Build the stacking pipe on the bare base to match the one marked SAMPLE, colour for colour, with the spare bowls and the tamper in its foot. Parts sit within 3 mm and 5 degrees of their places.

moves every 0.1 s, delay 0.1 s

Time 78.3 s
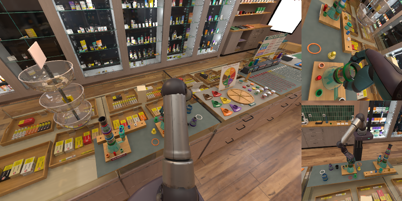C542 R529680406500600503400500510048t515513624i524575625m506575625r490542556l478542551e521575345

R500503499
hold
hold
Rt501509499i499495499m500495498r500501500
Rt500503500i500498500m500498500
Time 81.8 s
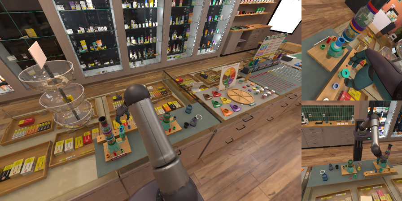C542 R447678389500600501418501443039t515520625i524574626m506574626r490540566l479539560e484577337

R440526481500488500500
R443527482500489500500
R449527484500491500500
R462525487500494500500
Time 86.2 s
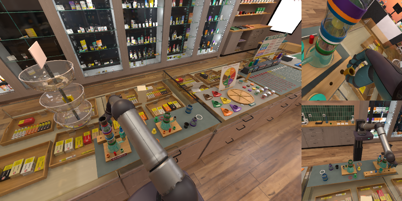C542 R419690383500600500428500430017t515530624i525562626m506563625r490540558l478541553e471594337

R556474536500511500500e531485513
R560480536500512500500r500501499e533489515
R563484535500513500500e533491515
R564485532500513500500e532492513
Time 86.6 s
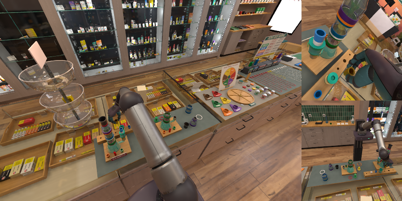C542 R436680394500600500420500440017t515530624i525562626m506563625r490541557l478542551e481587340

R565485530500514500500r500502499
R566484527500514500500
R567484524500514500500
R568482520500514500500
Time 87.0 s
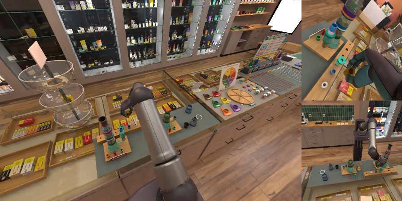C542 R457676405500600500411500454017t515530624i525562626m506563625r490543556l478542551e491583344

R568481517500515500500
R568480514500515500500
R569479512500515500500e533487501
R569479509500515500500e533487500
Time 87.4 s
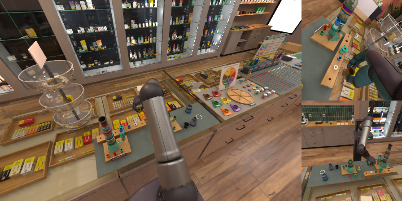C542 R479670412500600500405500469017t515530624i525562626m506563625r490543556l478542551e501579345

R570479507500515499500e533487498
R570481504500515499500
R569481503500514500500
R570484501500514500500
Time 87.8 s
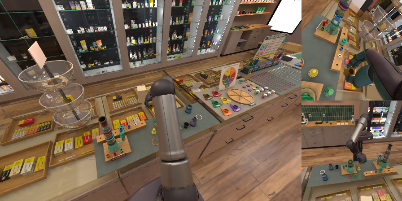C542 R501663415500600500401500486017t515530624i525562626m506563625r490543556l478542551e511574344

R571486500500514500500
R571493498500513500500
R570502497500512500500
R565517496500512500500
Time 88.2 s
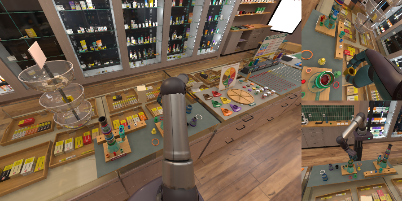C542 R525659415500600500400500502017t515530624i525562626m506563625r490543556l478542551e521573344

R556534496500511500500
R543548496500510499500
R529556497500509499500e520526512
R516553497500508499500e515524511
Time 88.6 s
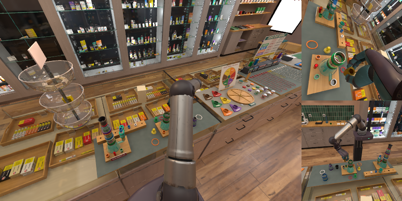C542 R544668415500600500401500515017t515530624i525561626m506563625r490543556l478542551e530579347

R508542498501506500500t501510497i498494498e510519508
R503528498t501511497i498493498
hold
Rt501507498i499495498m500496499
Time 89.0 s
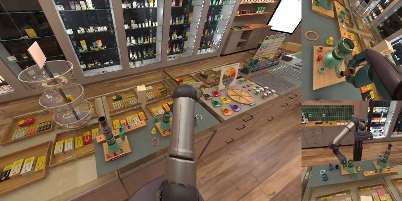C542 R548683414500600500403500522017t515530624i524561626m506563625r490543556l478542551e534585350

hold
hold
Ri499496499
hold
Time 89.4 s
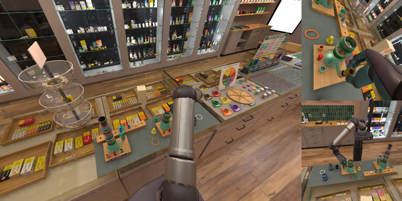C542 R548685414500600500403500523017t515529624i524561625m506562626r490543556l478542551e535586350

hold
R498499498
R497499498
hold
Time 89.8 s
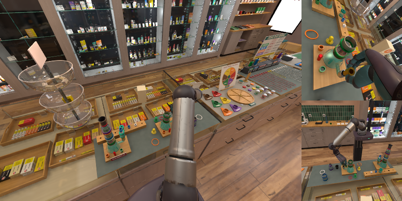C542 R548685414500600500403500523017t515530624i524561625m506562626r490543556l478542551e534586350

hold
hold
R500501498
R500504498501500500500
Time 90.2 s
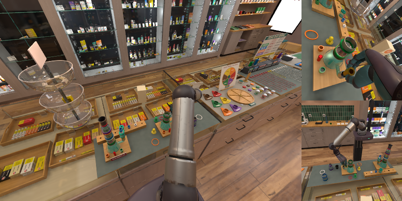C542 R548685414500600500403500523017t515530624i524561625m506562626r490543556l478542551e534586350

R500506498
R500506499
R500505499
R500505499
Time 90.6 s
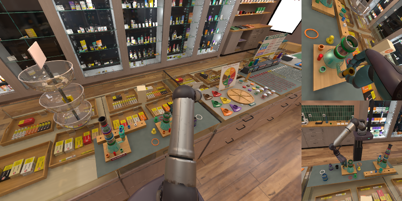C542 R548687414500600501403500523017t515530624i524561625m506562626r490543556l478542551e534586350

R500507499
R499508498
R499509498
R499509498t499508498r499500501
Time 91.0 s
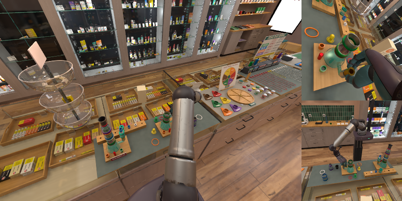C542 R548689414500600501403500523017t515530624i524561625m506562626r490543556l478542551e535588351

R500507499
R500505499
hold
hold
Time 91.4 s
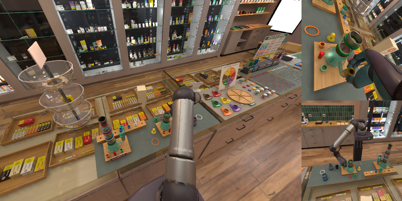C542 R548692414500600501403500522017t514530624i524561625m506562626r489543557l478542551e535590352

hold
Rt501506499i499497499m500497499
Rt500502500i500499500m500499500
Rt500499500i500501500m500501500
Rt500497500i500503500m500503500
Rt500495500i500505500m500505500
Rt501491500i500511500m500510500r500500503l500499504
Rt501495500i500508500m500507500r500498506l500499503
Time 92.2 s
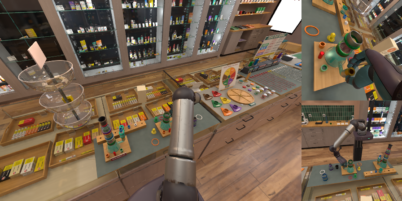C542 R548692414500600501403500523023t514527624i524564626m506565626r489543557l478542551e535590352

Rm500504499r500499504l501498506
Rr501497504l500500503
Rr501498504l500500503
R500498499t500495500i500505500m500505500l500500502
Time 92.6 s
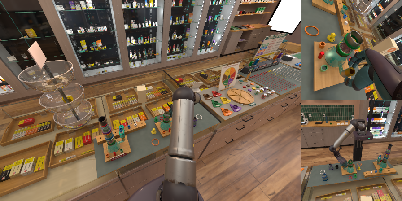C542 R548692414500600501403500523036t515521624i524572626m506572625r490541562l478540556e535590352

R500490498t500492500i500508500m500508500r500500502
R500479498r500501501l501499502
R499464498500502500500
R497452499500503500500
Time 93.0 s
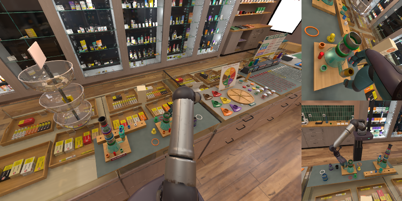C542 R548689414500600501403500523049t515515624i524579626m507579625r490540565l478540558e535588351

R493441499500505500500m500501500
R488436500500505500500
R478437500500505500500e483463479
R466445501500504501500
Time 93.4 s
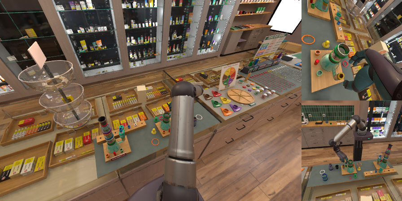C542 R546672414500600501404500527052t515514624i524580626m507580625r491540566l479539559e531578346

R451464502500503501500
R440484503499502500500
R434502503
R432513502
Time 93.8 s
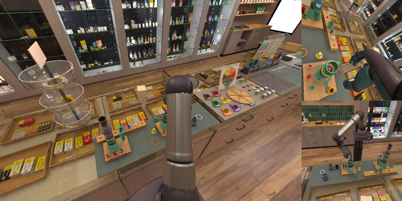C542 R532658416500600501405499531052t515513624i524580626m507580625r491540566l479539559e523568341

R432518499
R432518496501499501500
R432515492500497500500e473498495
R431513489500495500500
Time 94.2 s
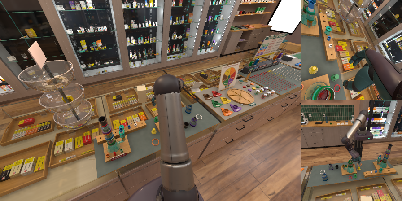C542 R510663416500600500405500531052t515513624i524580626m507580625r491540566l479539559e512567339

R431511484500494500500
R433512480500493500500
R434513477501493501500
R436516475500492500500
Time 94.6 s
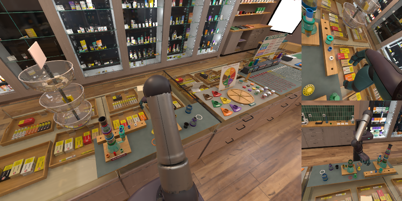C542 R488668412500600500403500525052t515513624i524580626m507580625r491540566l479539559e503567336

R436518474500491500500
R437520473500490500500
R438522472500489501500
R440523472500489501500e478511499
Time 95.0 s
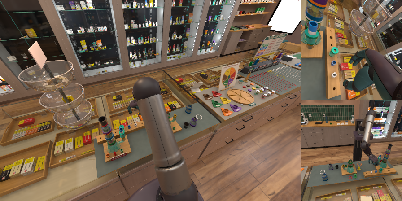C542 R466674404500600500401500515052t515513624i524580626m507580625r491540566l479539559e494567334

R444526473500489500500
R450527476500489500500
R462525482500491500500
R475521487500494501500
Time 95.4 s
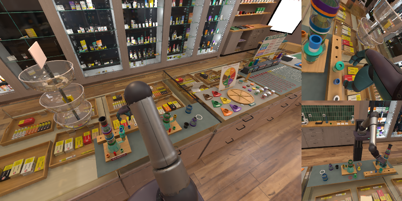C542 R447682395500600500400500503052t515513624i524580626m507580625r491540566l479539559e487572334

R489513493
hold
hold
R501500499
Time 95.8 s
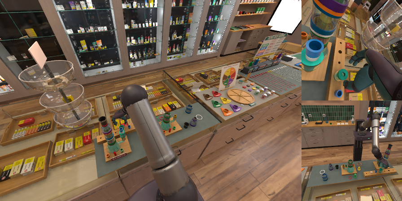C542 R441688392500600500400500497052t515513624i524580626m507580625r491540566l479539559e484575335

hold
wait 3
R503499500
hold
hold
